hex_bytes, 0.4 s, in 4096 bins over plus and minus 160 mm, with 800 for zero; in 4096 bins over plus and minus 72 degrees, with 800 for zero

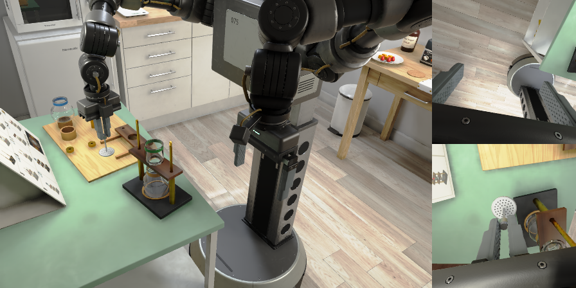R -306 609 911, 0 100 0, 70 0 72, 12. L 104 440 537, 0 100 0, -61 0 79, 110. Base. Camera 820, 3 57 82, 100 -5 0

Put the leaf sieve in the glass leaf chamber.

49F9B154A800800800FFF800800800800800800000800800800
